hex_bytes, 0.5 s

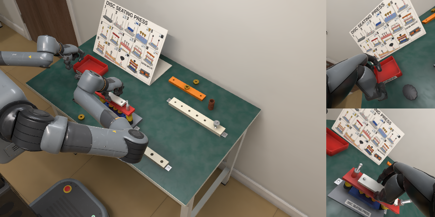R -221 1078 916, 1 100 0, 64 -1 77, 24, tips 17 23 124, 25 64 125, 6 64 124, -14 42 57. L -424 1078 1115, 0 100 0, -48 0 -88, 19, tips 17 -22 108, 26 -70 109, 6 -44 75, -13 -40 67. Base. Camera 1222, 0 79 62, 100 0 0

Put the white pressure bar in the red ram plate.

7FB7F6814800800800E497D873083380D86F82380085480E800800800800800800800800800CE0800800800800800800800800800800800800800800800
